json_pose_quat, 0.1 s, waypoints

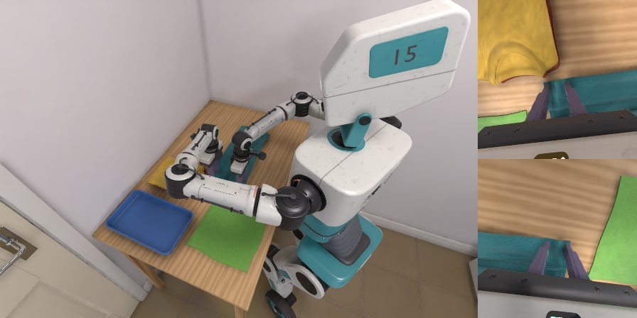R 380 123 797, 0 1 -100, -47 88 0, 36. L 502 189 797, 0 0 -100, 46 -89 0, 36. Base. Camera -118 544 1662, 52 -43 -74, -64 -77 -1
{"right": {"position": [0.380, 0.123, 0.797], "rotation": [0.002, -0.240, 0.971, 0.002], "gripper": 0.036}, "left": {"position": [0.502, 0.189, 0.797], "rotation": [0.002, -0.971, -0.238, -0.001], "gripper": 0.036}, "base": [0.000, 0.000, 0.000]}

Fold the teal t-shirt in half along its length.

{"right": {"position": [0.380, 0.124, 0.795], "rotation": [0.002, -0.242, 0.970, -0.001], "gripper": 0.026}, "left": {"position": [0.501, 0.190, 0.793], "rotation": [0.000, -0.970, -0.243, -0.001], "gripper": 0.026}}
